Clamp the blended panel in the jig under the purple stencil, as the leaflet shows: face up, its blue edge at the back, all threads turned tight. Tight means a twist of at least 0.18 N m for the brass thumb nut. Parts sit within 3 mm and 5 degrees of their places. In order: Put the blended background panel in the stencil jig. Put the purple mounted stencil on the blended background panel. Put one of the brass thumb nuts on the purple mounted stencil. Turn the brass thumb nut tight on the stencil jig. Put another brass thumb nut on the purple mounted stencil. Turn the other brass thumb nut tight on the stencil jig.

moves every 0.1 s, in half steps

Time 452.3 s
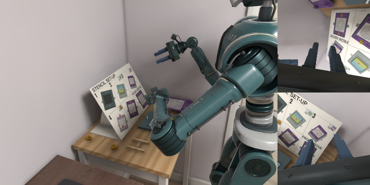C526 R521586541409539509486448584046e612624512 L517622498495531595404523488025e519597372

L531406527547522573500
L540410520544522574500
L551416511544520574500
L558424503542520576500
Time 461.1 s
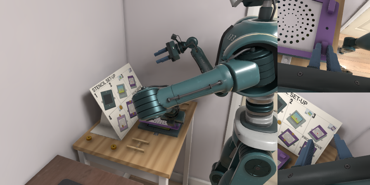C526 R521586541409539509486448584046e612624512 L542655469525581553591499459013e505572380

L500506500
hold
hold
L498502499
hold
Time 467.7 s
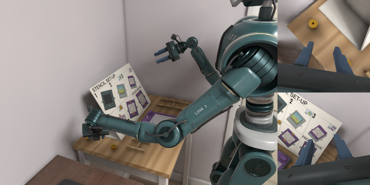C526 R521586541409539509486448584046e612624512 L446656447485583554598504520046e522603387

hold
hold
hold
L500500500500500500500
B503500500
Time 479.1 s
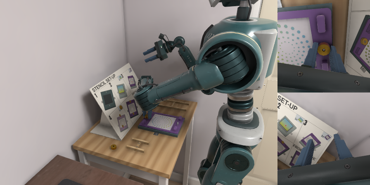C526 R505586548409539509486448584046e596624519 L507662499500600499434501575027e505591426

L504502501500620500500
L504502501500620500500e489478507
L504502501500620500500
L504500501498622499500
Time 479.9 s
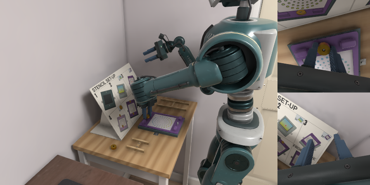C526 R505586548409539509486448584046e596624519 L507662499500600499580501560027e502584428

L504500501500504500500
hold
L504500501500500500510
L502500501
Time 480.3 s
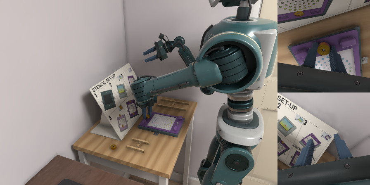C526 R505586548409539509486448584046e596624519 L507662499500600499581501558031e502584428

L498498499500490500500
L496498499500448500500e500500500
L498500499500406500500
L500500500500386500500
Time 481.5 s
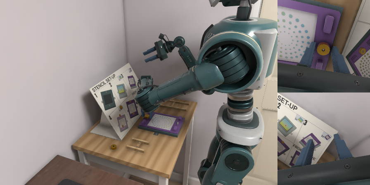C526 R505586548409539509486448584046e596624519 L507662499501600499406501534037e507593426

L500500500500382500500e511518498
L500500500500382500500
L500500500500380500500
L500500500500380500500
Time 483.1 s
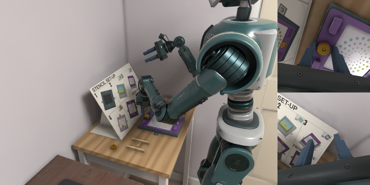C526 R505586548409539509486448584046e596624519 L507662499501600499597499474037e525609427

hold
L500502500500502500463
hold
L500500500500500500500
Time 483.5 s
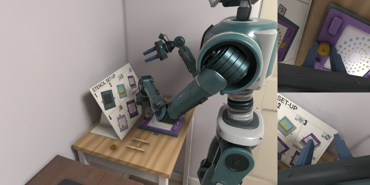C526 R505586548409539509486448584046e596624519 L507662499501600499597499474027e525609427

L500500500
L500500500500526500500
L500500500500574500500
L500500500500608500500
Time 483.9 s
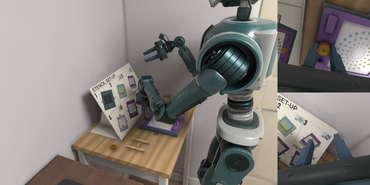C526 R505586548409539509486448584046e596624519 L507662499500600499587499451027e523608427

L500500500500618500500
L500500500500620500500e466476495
L500500500500620500500
L500500500500620500500
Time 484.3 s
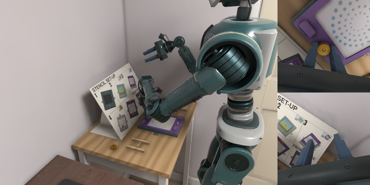C526 R505586548409539509486448584046e596624519 L507662499500600499516499401027e516604425

L500500500500620500500
L500500500500620500500
L500500500500620500500e474472502
L500500500500620500500
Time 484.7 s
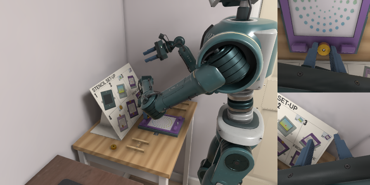C526 R505586548409539509486448584046e596624519 L507662499500600499432500426027e511599425

L500500500500618500500
L500500500500618500500
L500500500500620500500
L500500500500620500500
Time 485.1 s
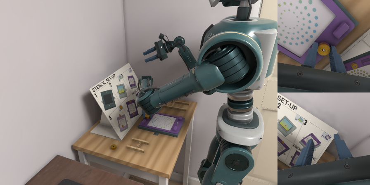C526 R505586548409539509486448584046e596624519 L507662499501600499400501506027e507594426

L500500500500620500500
L500500500500620500500e483474507
L500500500500620500500
L500500500500620500500
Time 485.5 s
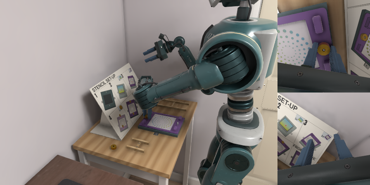C526 R505586548409539509486448584046e596624519 L507662499501600499434501575027e504589427

L500500500500620500500
L500500500500620500500
L500500500500620500500
L500500500500620500500
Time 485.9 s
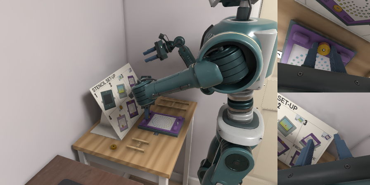C526 R505586548409539509486448584046e596624519 L507662499501600499529501596027e503586428

L500500500500620500500e492478506
L500500500500592500500
L500500500500544500500
L500500500500512500500
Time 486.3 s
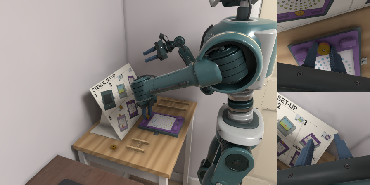C526 R505586548409539509486448584046e596624519 L507662499500600499580500559027e502583429

hold
hold
L500500500500500500510
L500500500500500500509
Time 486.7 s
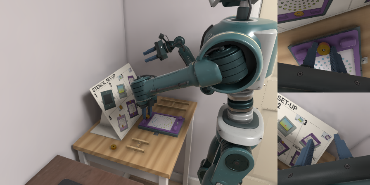C526 R505586548409539509486448584046e596624519 L507662499500600499581500559033e502583429

hold
hold
L498498499500472500500
L498498499500424500500
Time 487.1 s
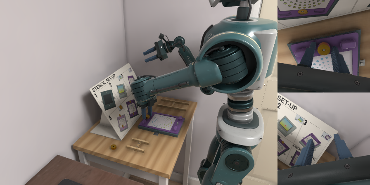C526 R505586548409539509486448584046e596624519 L506662499500600499571501571036e502583429

L500500500500392500500
L500502500500382500500
L500500500499380502500e505512498
L500500500499380502500
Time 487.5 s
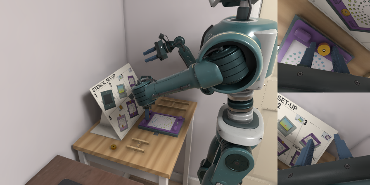C526 R505586548409539509486448584046e596624519 L506662499500600499490501600036e503587427

L499500502500382500500
L500500500500382500500
L500500500500380500500
L502500501500380500500e510516495
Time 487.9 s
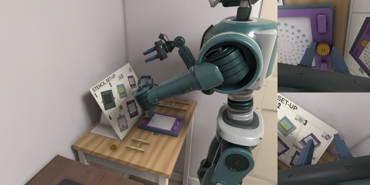C526 R505586548409539509486448584046e596624519 L507662499501600499416501555036e505591426

L500500500500380500500
L500500500500380500500
L500502500500380500500
L500500500499380502500
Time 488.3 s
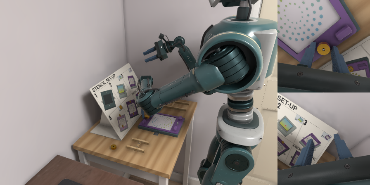C526 R505586548409539509486448584046e596624519 L507662499501600499405500468036e508596426

L500500500499380502500e515518499
L502500501500382500500
L500500500500382500500
L500502500500380500500
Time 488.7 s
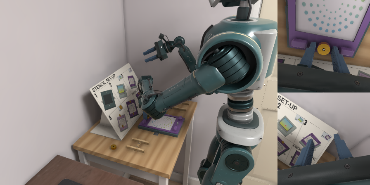C526 R505586548409539509486448584046e596624519 L507662499501600498466499406036e512600426

L500500500502380501500
L500500500502380501500e522520499
L500500500500380500500
L500500500500380500500
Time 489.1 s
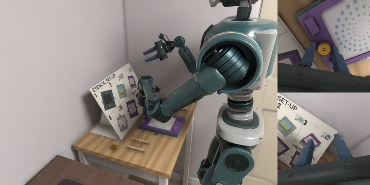C526 R505586548409539509486448584046e596624519 L507662499501600499552499415036e518605426

L503502499499382502500
L502502501499382502500e530518506
L500500500500408500500
L498500499500454500500
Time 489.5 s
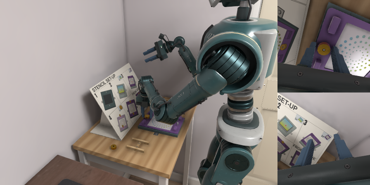C526 R505586548409539509486448584046e596624519 L507662499501600499596499473036e524609427

hold
hold
L500500500500502500464
hold
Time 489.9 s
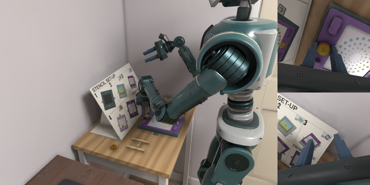C526 R505586548409539509486448584046e596624519 L507662499501600499597499474030e525609427

hold
hold
L500500500500508500500
L500500500500550500500
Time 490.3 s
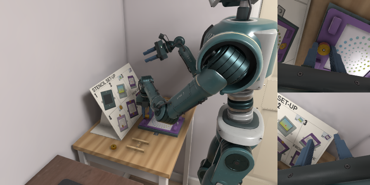C526 R505586548409539509486448584046e596624519 L507662499501600499595499467027e524609427

L500500500500594500500
L500498500500616500500
L500498500500620500500e466476495
L500498500500620500500
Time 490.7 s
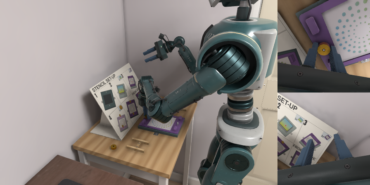C526 R505586548409539509486448584046e596624519 L507662499500600499537499407027e518605426

L500498500500618500500
L500498500500618500500
L500498500500620500500e472474501
L500498500500620500500
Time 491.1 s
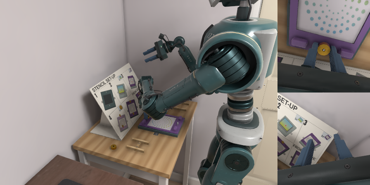C526 R505586548409539509486448584046e596624519 L507662499500600499461499408027e513600425

L500498500500620500500
L498498499500620500500
L498498499500620500500
L498498499500620500500
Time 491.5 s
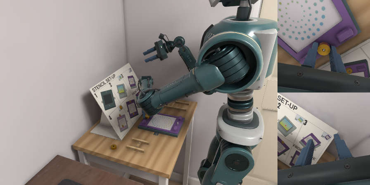C526 R505586548409539509486448584046e596624519 L507662499501600499401500484027e509596425

L498498499500620500500e479472506
L498498499500620500500
L498498499500618500500
L498498499500618500500
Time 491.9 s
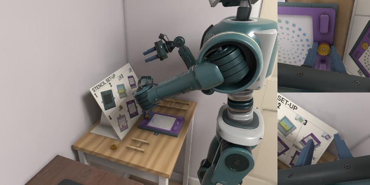C526 R505586548409539509486448584046e596624519 L507662499501600499426501567027e505591426

L498498499500620500500
L498498499500620500500
L498498499499620502500
L498498499499620502500e489476507
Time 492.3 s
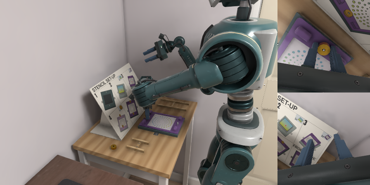C526 R505586548409539509486448584046e596624519 L507662499501600499507501600027e503587427

L498498499500620500500
L498498499500620500500
L498498499500612500500
L498498499500570500500
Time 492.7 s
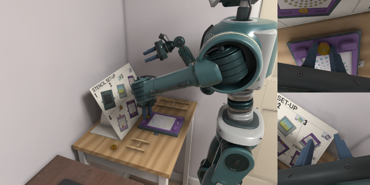C526 R505586548409539509486448584046e596624519 L507662499501600499578500562027e502583429

hold
L498498499500504500500
hold
hold
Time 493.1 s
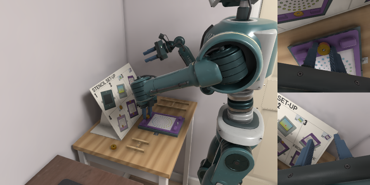C526 R505586548409539509486448584046e596624519 L507662499501600499581500558027e502583429

L498498499500498500510
L498498499500498500509
hold
hold
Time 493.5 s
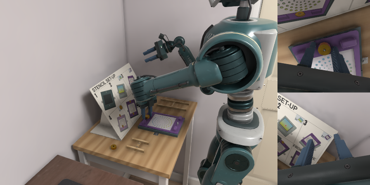C526 R505586548409539509486448584046e596624519 L506662499501600499581500559036e502583428

L502502501500492500500
L502502501500450500500
L500500500500404500500e503508497
L500500500500384500500
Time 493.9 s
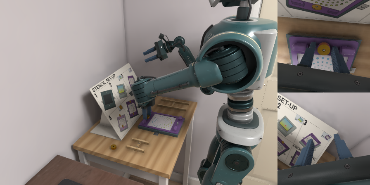C526 R505586548409539509486448584046e596624519 L506662499501600499545501589036e502584428

L500500500499382502500
L500500500499380502500
L500500500500380500500
L500500500500380500500e506514496
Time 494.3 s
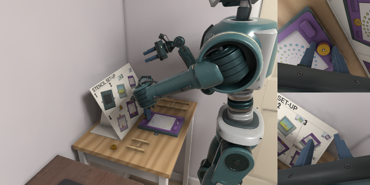C526 R505586548409539509486448584046e596624519 L507662499501600499458502591036e504588427

L500500500500380500500
L500498500500380500500
L500500500500380500500
L500500500500382500500
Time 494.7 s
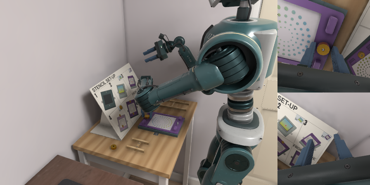C526 R505586548409539509486448584046e596624519 L506662499501600499403501523036e506592426

L502502501500382500500e513518498
L500502500500380500500
L500500500499380502500
L500500500500380500500
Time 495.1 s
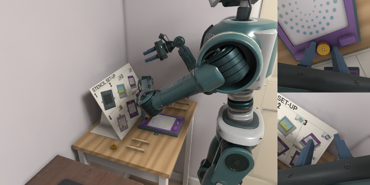C526 R505586548409539509486448584046e596624519 L507662499500600499421499439036e509597425

L500500500500380500500
L500500500500380500500e519518500
L502500501500382500500
L500500500500382500500
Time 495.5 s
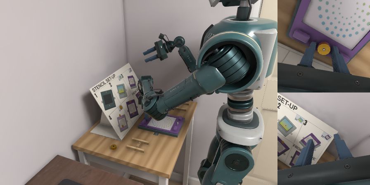C526 R505586548408539509486448584046e596624519 L507662499501600499498499400036e514602425

L500502500500380500500
L500500500499380502500e525520502
L502500501499380502500
L500500500502380501500
